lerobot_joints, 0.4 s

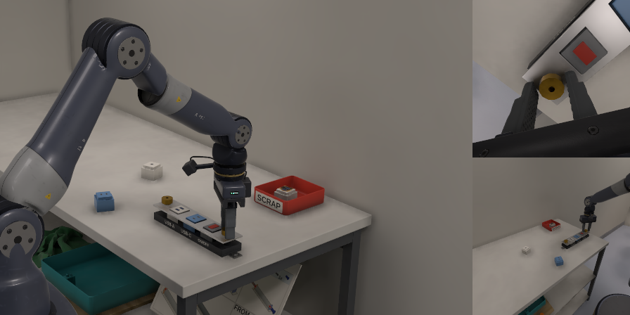R joints -6 45 77 0 58 -151, 564 49 54, 0 0 -100, 40 92 0, 34. Torso joints 465. Base. Camera -328 -1209 772, 55 76 -34, 82 -58 3
{"j1.pos": -5.5, "j2.pos": 44.7, "j3.pos": 76.8, "j4.pos": 0.0, "j5.pos": 58.5, "j6.pos": -150.9, "grip.pos": 31, "t1.pos": 464.8, "forward.pos": 0.0, "left.pos": 0.0, "turn_left.pos": 0.0}

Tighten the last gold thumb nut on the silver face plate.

{"j1.pos": -5.5, "j2.pos": 44.7, "j3.pos": 76.7, "j4.pos": 0.0, "j5.pos": 58.8, "j6.pos": -132.3, "grip.pos": 0, "t1.pos": 464.8, "forward.pos": 0.0, "left.pos": 0.0, "turn_left.pos": 0.0}
